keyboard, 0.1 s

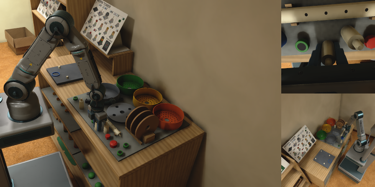R -131 915 978, 0 100 0, 62 0 -78, 26. Camera 942, 6 57 82, 99 -11 0

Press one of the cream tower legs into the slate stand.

> r7 w1 x11
